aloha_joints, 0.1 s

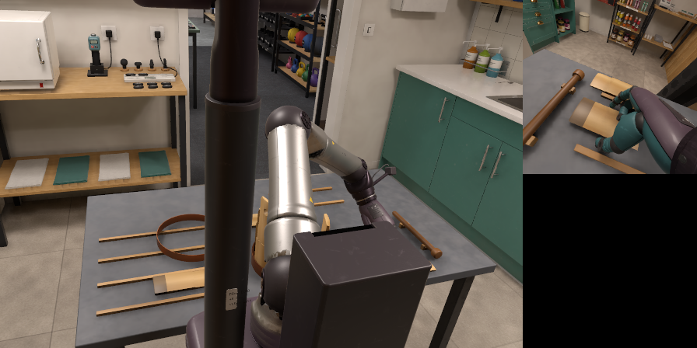R joints 16 63 -41 76 -3 65 145, 373 -442 16, 1 -36 -93, -100 0 -1, 44, tips 15 7 124, 15 88 126, 6 43 74, -10 40 66, -21 39 60. Torso joints 670. Base. Camera -422 251 729, 83 -30 -47, -31 -95 7
[0.285, 1.091, -0.710, 1.327, -0.045, 1.142, 2.538, 0.45, 0.015, 0.007, 0.124, 0.015, 0.088, 0.126, 0.006, 0.043, 0.074, -0.010, 0.040, 0.066, -0.021, 0.039, 0.060, 0.670, 0.000, 0.000, 0.000]

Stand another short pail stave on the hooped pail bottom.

[0.287, 1.096, -0.708, 1.326, -0.043, 1.137, 2.538, 0.40, 0.015, 0.011, 0.124, 0.015, 0.086, 0.126, 0.005, 0.043, 0.074, -0.010, 0.039, 0.066, -0.021, 0.039, 0.059, 0.670, 0.000, 0.000, 0.000]
